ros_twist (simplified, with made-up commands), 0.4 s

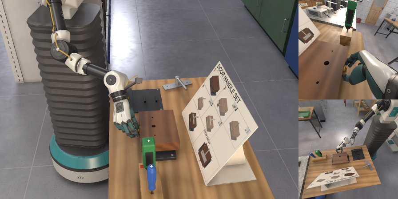R 464 -677 57, 42 1 -91, 2 -100 0, 29, tips 14 25 125, 24 69 126, 6 69 125, -10 40 66, -22 39 60. Base. Camera 672 -1725 1010, -11 79 -60, 99 13 -1

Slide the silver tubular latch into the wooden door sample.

twist: {linear: {x: -0.014, y: -0.004, z: 0.007}, angular: {x: 0.00, y: 0.00, z: 0.00}}
gripper: {position: 0.029}
thumb: {thumb_x: 0.000, thumb_y: 0.000, thumb_z: 0.000}
index: {index_x: -0.001, index_y: 0.001, index_z: -0.002}
middle: {middle_x: 0.000, middle_y: 0.000, middle_z: 0.000}
ring: {ring_x: 0.000, ring_y: 0.000, ring_z: 0.000}
little: {little_x: 0.000, little_y: 0.000, little_z: 0.000}
cmd_vel: {linear: {x: 0.000, y: 0.000}, angular: {z: 0.000}}
